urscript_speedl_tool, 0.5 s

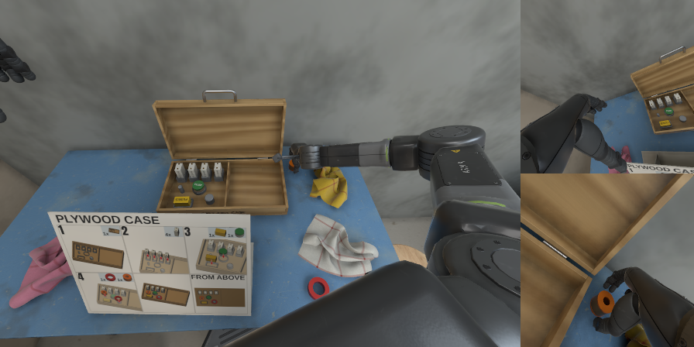R 142 622 563, 2 99 16, -3 -16 99, 57, tips 15 11 124, 24 82 126, 7 82 125, -10 40 66, -22 39 59. L -353 153 275, 0 100 0, 37 0 -93, 96, tips 15 12 123, 21 -106 124, 4 -106 125, -13 -107 122, -28 -104 102. Base. Head -22 50. Camera 648, 0 77 63, 100 0 0

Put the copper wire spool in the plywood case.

speedl(in_tool([0.000, 0.000, 0.002, 0.00, 0.00, 0.00]), a=5) # right
rq_move(137) # right
set_thumb([0.000, 0.015, 0.000]) # right
set_index([0.000, -0.010, 0.000]) # right
set_middle([0.000, -0.010, 0.000]) # right
set_ring([0.000, 0.000, 0.000]) # right
set_little([0.000, 0.000, 0.000]) # right
speedl(in_tool([0.000, 0.000, 0.000, 0.00, 0.00, 0.00]), a=5) # left
rq_move(0) # left
set_thumb([0.000, 0.000, 0.000]) # left
set_index([0.000, 0.000, 0.000]) # left
set_middle([0.000, 0.000, 0.000]) # left
set_ring([0.000, 0.000, 0.000]) # left
set_little([0.000, 0.000, 0.000]) # left
set_base([0.000, 0.000, 0.000])
set_head([0.00, 0.00])
